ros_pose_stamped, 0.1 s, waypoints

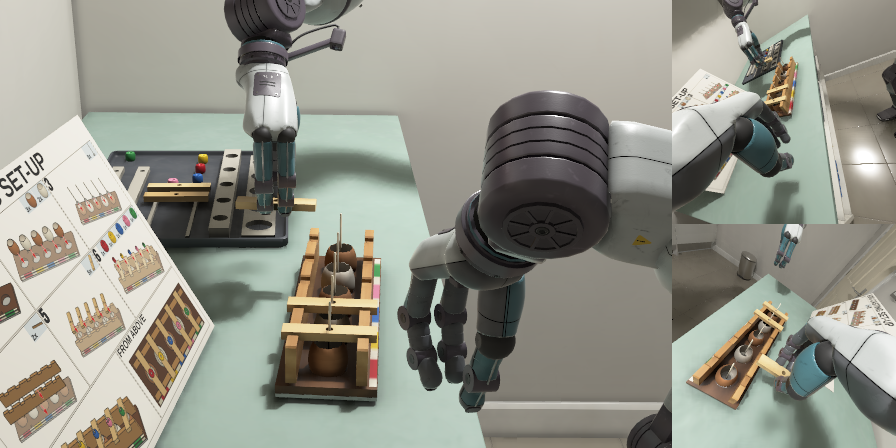R 693 -139 129, 1 0 -100, 26 96 1, 16, tips 22 40 153, 34 77 154, 9 75 155. L 637 349 141, 0 0 -100, -15 99 0, 20, tips 21 -38 153, 30 -78 155, 6 -78 154. Base. Camera 923 974 559, -25 -89 -38, -96 26 2
right_pose: {position: {x: 0.6929, y: -0.1386, z: 0.1287}, orientation: {x: 0.133, y: 0.991, z: 0.003, w: 0.004}}
right_gripper: {position: 0.0155}
right_thumb: {thumb_x: 0.0217, thumb_y: 0.0399, thumb_z: 0.1528}
right_index: {index_x: 0.0337, index_y: 0.0765, index_z: 0.1545}
right_middle: {middle_x: 0.0088, middle_y: 0.0751, middle_z: 0.1545}
left_pose: {position: {x: 0.6375, y: 0.3492, z: 0.1413}, orientation: {x: 0.074, y: -0.997, z: 0.001, w: 0.002}}
left_gripper: {position: 0.0197}
left_thumb: {thumb_x: 0.0212, thumb_y: -0.0379, thumb_z: 0.1530}
left_index: {index_x: 0.0298, index_y: -0.0777, index_z: 0.1546}
left_middle: {middle_x: 0.0059, middle_y: -0.0784, middle_z: 0.1541}
base: {forward: 0.0000, left: 0.0000, turn_left: 0.000}

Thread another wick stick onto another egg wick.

right_pose: {position: {x: 0.6660, y: -0.0677, z: 0.1434}, orientation: {x: 0.113, y: 0.994, z: 0.004, w: -0.001}}
right_gripper: {position: 0.0009}
right_thumb: {thumb_x: 0.0224, thumb_y: 0.0496, thumb_z: 0.1502}
right_index: {index_x: 0.0331, index_y: 0.0722, index_z: 0.1533}
right_middle: {middle_x: 0.0084, middle_y: 0.0695, middle_z: 0.1525}
left_pose: {position: {x: 0.6379, y: 0.3490, z: 0.1414}, orientation: {x: 0.077, y: -0.997, z: 0.002, w: 0.002}}
left_gripper: {position: 0.0202}
left_thumb: {thumb_x: 0.0210, thumb_y: -0.0379, thumb_z: 0.1530}
left_index: {index_x: 0.0298, index_y: -0.0779, index_z: 0.1547}
left_middle: {middle_x: 0.0060, middle_y: -0.0785, middle_z: 0.1541}
base: {forward: 0.0002, left: 0.0002, turn_left: -0.001}
